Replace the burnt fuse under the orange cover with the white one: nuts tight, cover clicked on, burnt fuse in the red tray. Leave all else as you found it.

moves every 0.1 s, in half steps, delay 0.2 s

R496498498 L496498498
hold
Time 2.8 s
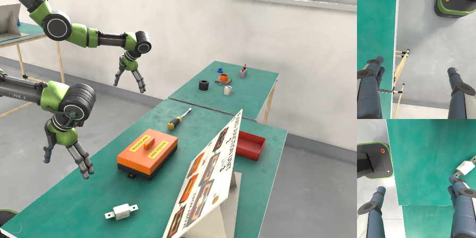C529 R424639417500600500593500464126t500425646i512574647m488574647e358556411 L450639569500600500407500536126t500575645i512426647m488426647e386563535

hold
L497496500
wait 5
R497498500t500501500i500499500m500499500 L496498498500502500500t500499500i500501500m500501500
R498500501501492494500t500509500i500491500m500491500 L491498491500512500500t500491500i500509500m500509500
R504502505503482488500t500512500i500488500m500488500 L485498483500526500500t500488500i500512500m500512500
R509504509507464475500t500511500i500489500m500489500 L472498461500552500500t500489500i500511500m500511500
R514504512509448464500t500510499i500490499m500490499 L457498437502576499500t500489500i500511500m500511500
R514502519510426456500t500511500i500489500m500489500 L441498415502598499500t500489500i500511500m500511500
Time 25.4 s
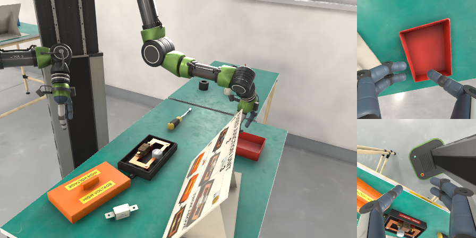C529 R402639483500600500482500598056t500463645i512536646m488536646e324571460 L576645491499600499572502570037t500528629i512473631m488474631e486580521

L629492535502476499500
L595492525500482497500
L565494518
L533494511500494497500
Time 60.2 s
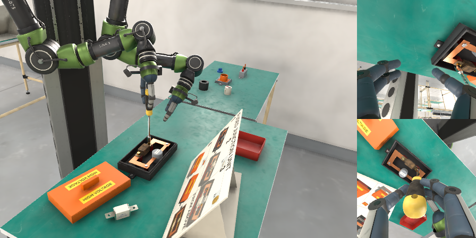C529 R479615483500600501460499592022t500478645i512516645m488519645e389580487 L497646515460591508481500402060t500539637i512462639m488462639e438580537

R502496496500392497500
R499488498500448497500
R496488501500524497500
R495488504499588498500
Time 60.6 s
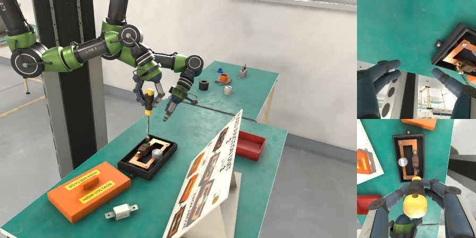C529 R480615482499600500406499535022t500478645i512516645m488519645e381582484 L497646515460591508481500402060t500539637i512462639m488462639e438580537

R495494504499630498500
R498496504499650498500
R498496504499656498500t500528488i500480492m500476490
R500496503497648500500
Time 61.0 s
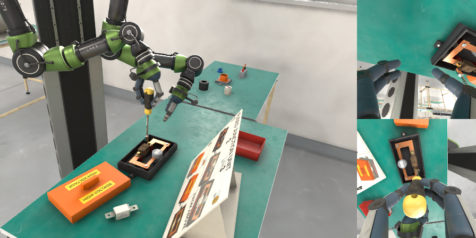C529 R479614482499600501421499562022t500478645i512516645m488519645e383581485 L497646515460591508481500402060t500539637i512462639m488462639e438580537

R498504501497608500500
R498512501498552501500
R497514500498474501500
R496508498500408500500
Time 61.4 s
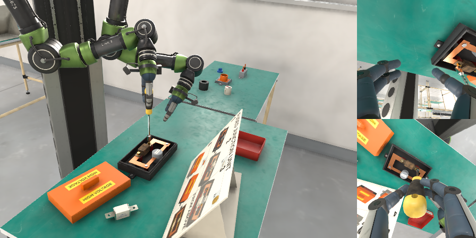C529 R479614483501600501491499600022t500478645i512516646m488519645e394578488 L497646515460591508481500402060t500539637i512462639m488462639e438580537

R495506496500366500500
R495506496500350500500
R498506497500344500500
R500504497499350498500
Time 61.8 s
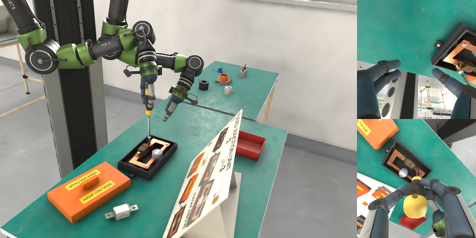C529 R479615483500600501460499592022t500478645i512516646m488519645e389580487 L497646515460591508481500402060t500539637i512462639m488462639e438580537

R503496498499392496500
R502488499499448496500
R497488500500526497500
R494488502500588500500
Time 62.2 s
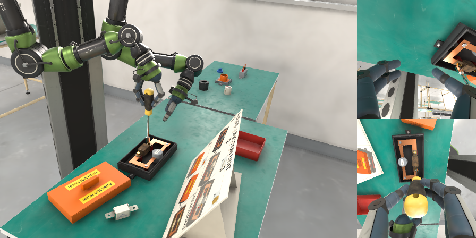C529 R480615482499600500406499535022t500479645i512516646m488520645e380582484 L497646515460591508481500402060t500539637i512462639m488462639e438580537

R495494504500630500500
R496496505499648498500
R498496504497656500500
R498498504497648500500
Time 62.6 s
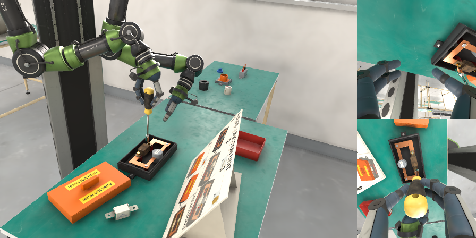C529 R479614482499600501421498562022t500479645i512516646m488520645e383581485 L497646515460591508481500402060t500539637i512462639m488462639e438580537

R498504501497608500500
R498512501497552500500
R497512500498474501500
R496508498500410503500
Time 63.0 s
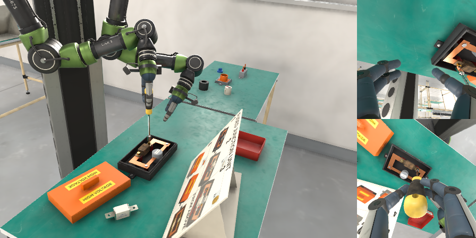C529 R479614483501600501491499600022t500479645i512516646m488520645e394578488 L497646515460591508481500402060t500539637i512462639m488462639e438580537

R495506496500366503500
R496506495500348500500
R499506496499344498500
R500506497500350497500
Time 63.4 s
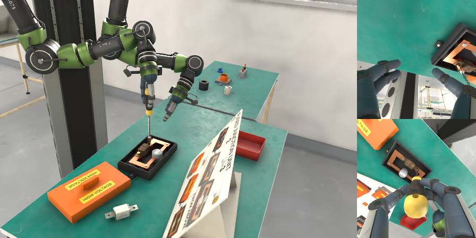C529 R479615483499600501461499592022t500479645i512516646m488520645e390579487 L497646515460591508481500402060t500539637i512462639m488462639e438580537

R500506497499392496500
hold
R499506498500476497500
hold
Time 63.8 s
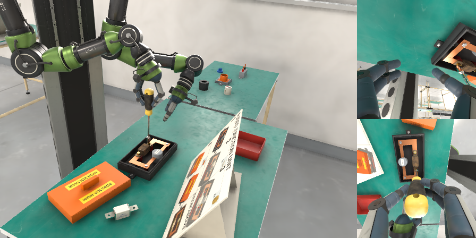C529 R480615482499600500406499534022t500479645i512516646m488520645e380582484 L497646515460591508481500402060t500539637i512462639m488462639e438580537

hold
hold
hold
R496496501497500500500
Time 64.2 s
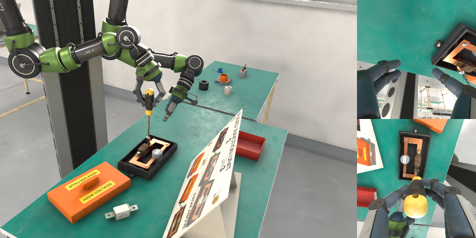C529 R480615482500600500403500525022t500479645i512516646m488520645e379582484 L497646515460591508481500402060t500539637i512462639m488462639e438580537

R496488501496508498500
R494486502496548501500
R495488504497596500500
R496494505498632501500
R498496504499650498500
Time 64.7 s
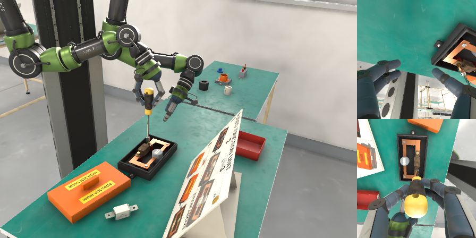C529 R479614482500600499407500538022t500479645i512516646m488520645e380582484 L497646515460591508481500402060t500539637i512462639m488462639e438580537

R498496504497654500500
R500498503497648500500
R500506503497608500500
R498512501497552500500
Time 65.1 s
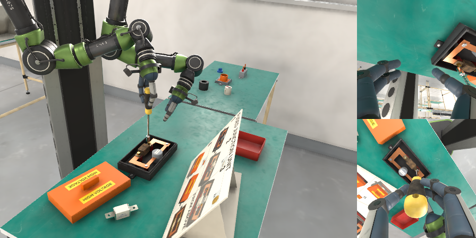C529 R479614483499600500465500594022t500479645i512516646m488520645e389580487 L497646515460591508481500402060t500539637i512462639m488462639e438580537

R497512500498474501500
R494508499500408503500
R495506496501366502500
R495506496500350500500
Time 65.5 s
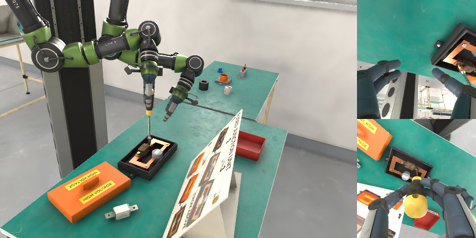C529 R480615483499600499488501599022t500479645i512516646m488520645e395578488 L497646515460591508481500402060t500539637i512462639m488462639e438580537

R498506497499344498500
R500504497499350498500
R502496496500392497500
R500488497500448497500
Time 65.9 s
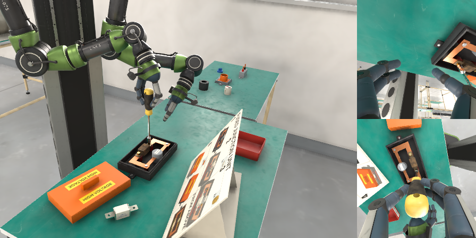C529 R479615483499600498418500558022t500479645i512516646m488520645e384581485 L497646515460591508481500402060t500539637i512462639m488462639e438580537

R497486500500524497500
R497488502499588498500
R495494504499630498500
R496496505499650498500
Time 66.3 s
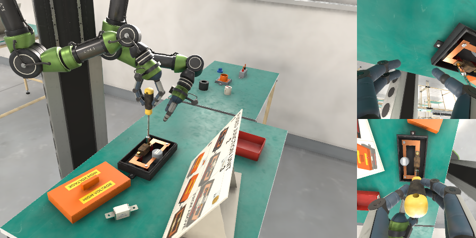C529 R479614482500600498407500538022t500479645i512516646m488520645e380582484 L497646515460591508481500402060t500539637i512462639m488462639e438580537

R498496504499656498500
R500496503497650500500
R500504503497608500500
R498512501497552500500
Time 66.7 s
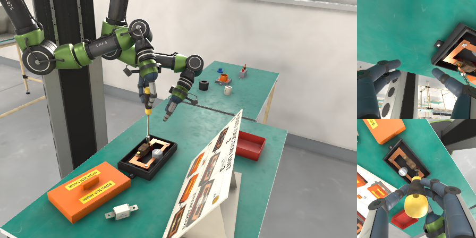C529 R479614483499600500465500594022t500479645i512516646m488520645e389580487 L497646515460591508481500402060t500539637i512462639m488462639e438580537

R497514500498472501500
R496508498500408503500
R495506496501366502500
R495506496500350500500
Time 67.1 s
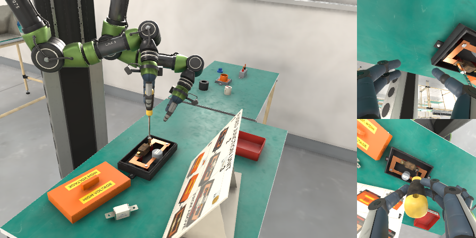C529 R480615483499600499487501599022t500479645i512516646m488520645e395578488 L497646515460591508481500402060t500539637i512462639m488462639e438580537

R498506497499344498500
R500504497499350498500
R500504497499392496500
R500504497500440497500
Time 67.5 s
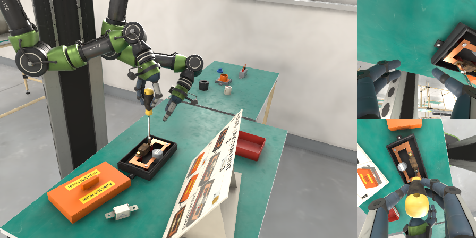C529 R479615482499600498418500558022t500479645i512516646m488520645e384581485 L497646515460591508481500402060t500539637i512462639m488462639e438580537

R500504500500476497500
hold
hold
hold
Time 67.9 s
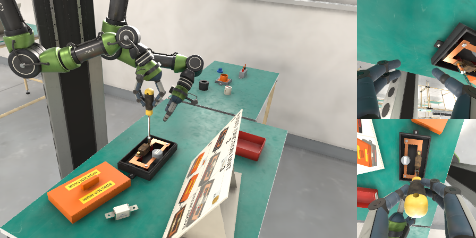C529 R480615482501600498403501525022t500479645i512516646m488520645e379582484 L497646515460591508481500402060t500539637i512462639m488462639e438580537

R496496501498500501500
R496488501497508502500
R496486501498548504500
R496488501500596503500
R495494504500632500500
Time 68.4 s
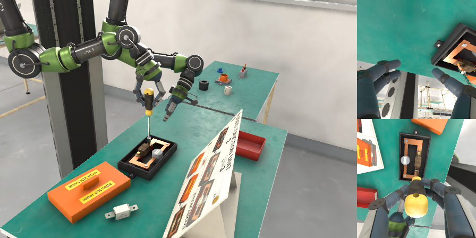C529 R480615482500600498403501526022t500479645i512516646m488520645e379582484 L497646515460591508481500402060t500539637i512462639m488462639e438580537

R496496505499648498500
R498496504497654500500
R500498503497648500500
R498504501496608501500
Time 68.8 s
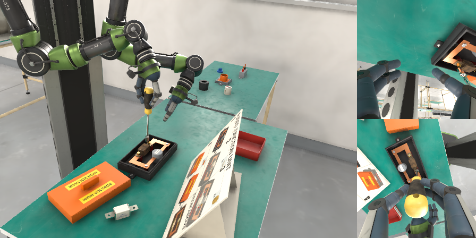C529 R479614482498600499436499577022t500479645i512516646m488520645e386580486 L497646515460591508481500402060t500539637i512462639m488462639e438580537

R498512501497552500500
R497512500498474501500
R496508498501410502500
R496506498501368502500
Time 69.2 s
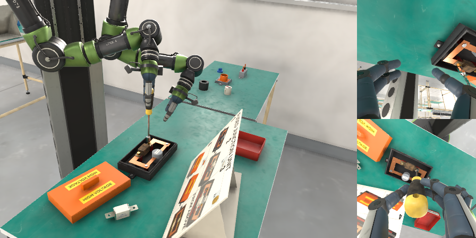C529 R479615483498600499497501600022t500479645i512516646m488520645e396577488 L497646515460591508481500402060t500539637i512462639m488462639e438580537

R496506498500350500500
R498506497499344498500
R500504497499350498500t500526489i500478491
R500494497500390497500
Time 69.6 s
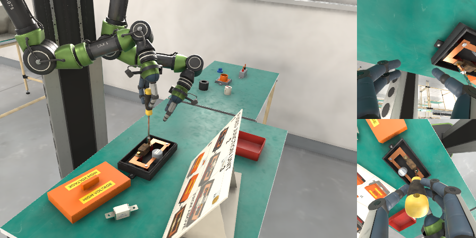C529 R479615483497600499442499581022t500479645i512516646m488520645e388580486 L497646515460591508481500402060t500539637i512462639m488462639e438580537

R500488500500446497500
R498486501500524497500
R497488502499590498500
R495494504499632498500
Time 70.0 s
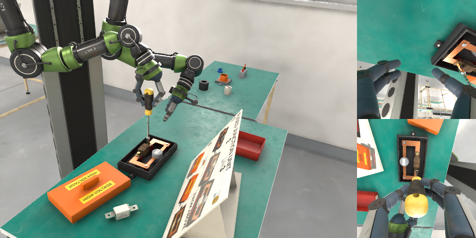C529 R480615482499600497404500528022t500479645i512516646m488520645e380582484 L497646515460591508481500402060t500539637i512462639m488462639e438580537

R496496505499650498500
R498496504499654498500
R500496503497648500500
R498504501497608500500
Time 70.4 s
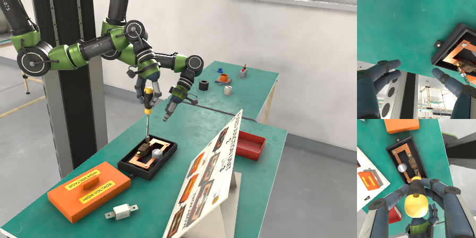C529 R479614483498600499437499577022t500479645i512516646m488520645e386580486 L497646515460591508481500402060t500539637i512462639m488462639e438580537

R497512500497552500500
R497514500498474501500
R496508498501410502500
R496506498501366502500
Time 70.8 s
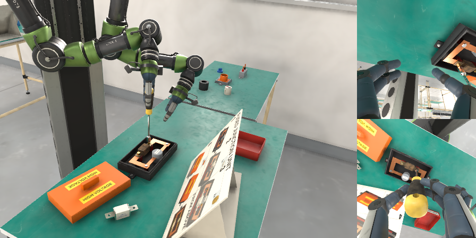C529 R479615483498600499498501600022t500479645i512516646m488520645e396577488 L497646515460591508481500402060t500539637i512462639m488462639e438580537

R498504497500348500500
R498504497499344498500
R500504497499350498500
R500504497499392496500
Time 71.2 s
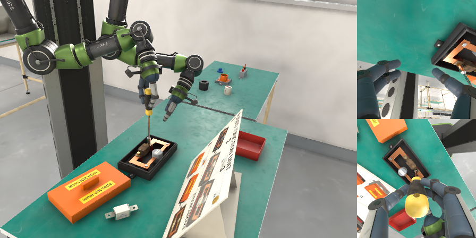C529 R479615483497600499442499581022t500479645i512516646m488520645e388580486 L497646515460591508481500402060t500539637i512462639m488462639e438580537

hold
R498504501500476497500
hold
hold
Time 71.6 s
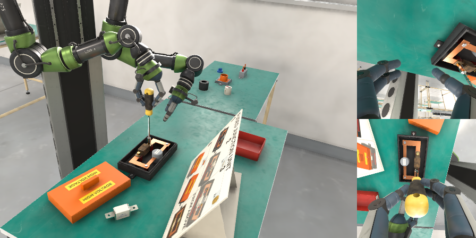C529 R480615482500600497404501528022t500479645i512516646m488520645e380582484 L497646515460591508481500402060t500539637i512462639m488462639e438580537

hold
R497496500
R497488500501506502500
R496486501501548502500
R496488501501596502500
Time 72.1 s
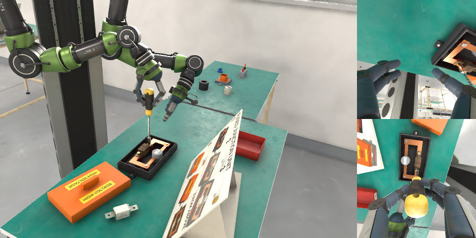C529 R480615482500600497403501525022t500479645i512516646m488520645e379582484 L497646515460591508481500402060t500539637i512462639m488462639e438580537

R495494504498634501500
R496496505497650500500
R499496506497654500500
R500498503497648500500
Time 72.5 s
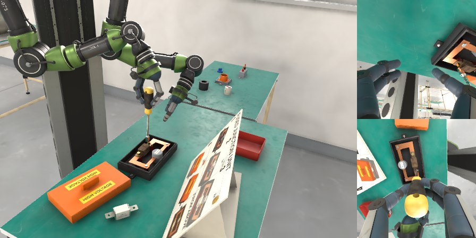C529 R479614482497600499421499562022t500479645i512516646m488520645e384581485 L497646515460591508481500402060t500539637i512462639m488462639e438580537

R498504501497608500500
R497512500496552501500
R497512500498474501500
R496508498500408500500
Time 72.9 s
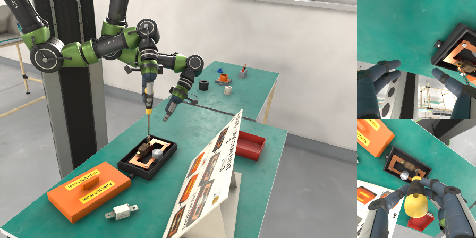C529 R479614483498600500491499600022t500479645i512516646m488520645e396578488 L497646515460591508481500402060t500539637i512462639m488462639e438580537

R496506498501366502500
R496506498500348500500
R499506498500344500500
R500504497499350498500
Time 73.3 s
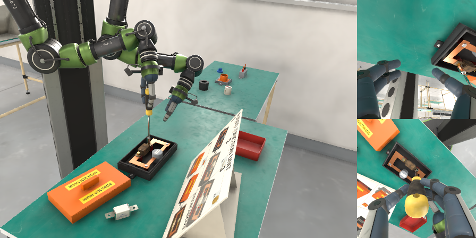C529 R479615483497600499460499592022t500479645i512516646m488520645e391579487 L497646515460591508481500402060t500539637i512462639m488462639e438580537

R500494497499392496500
R499488498499448496500
R498486501500526497500i500478489
R497488502502588499500
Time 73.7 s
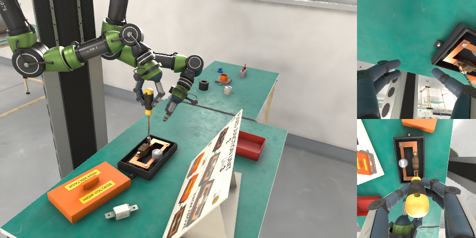C529 R480615482498600497406499534022t500479645i512516646m488520645e381582484 L497646515460591508481500402060t500539637i512462639m488462639e438580537

R495494504500630500500
R496496505499648498500
R498496504497656500500
R500498503497650500500
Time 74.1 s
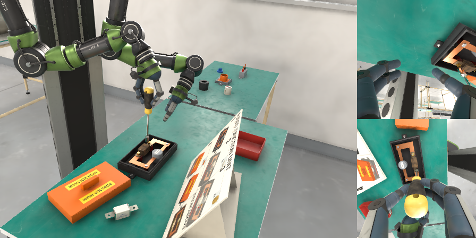C529 R479614482498600499421499562022t500479645i512516646m488520645e384581485 L497646515460591508481500402060t500539637i512462639m488462639e438580537

R500504503497608500500
R498512501497552500500
R497512500498472501500
R496508498501408502500
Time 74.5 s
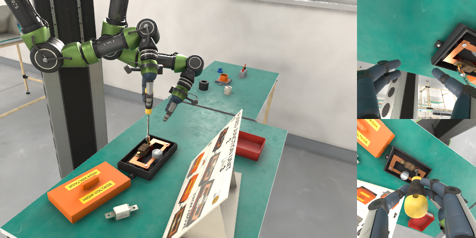C529 R479614483498600500491500600022t500479645i512516646m488520645e396577488 L497646515460591508481500402060t500539637i512462639m488462639e438580537

R495506496501366502500
R495504496500350500500
R498504497499344498500
R502502499499350498500
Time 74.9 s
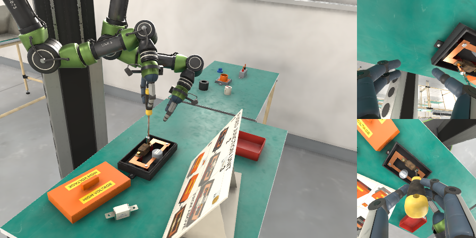C529 R479615483497600500460499592022t500479645i512516646m488520645e391579487 L497646515460591508481500402060t500539637i512462639m488462639e438580537

R502494499500392497500
R502488499500448497500
R497486500500526497500
R496488501499588498500
